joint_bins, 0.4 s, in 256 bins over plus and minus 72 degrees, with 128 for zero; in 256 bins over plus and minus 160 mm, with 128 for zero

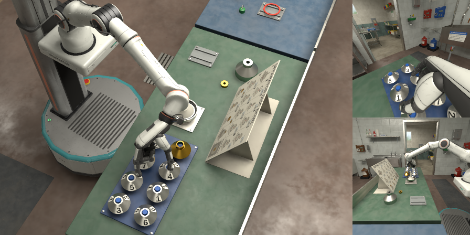R joints 13 53 62 146 -81 2, 775 -374 106, 45 -45 -77, -70 -72 0, 67, tips 21 6 177, 21 127 178, 8 62 106, -14 57 94, -30 56 84. Torso joints 521. Base. Camera 1323 -981 1671, -32 45 -83, 83 55 -2

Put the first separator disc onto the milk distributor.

129 134 123 127 129 128 125 128 128 128 128 128 128 128 128 128 128 128 128 128 128 128 128 128 128 128
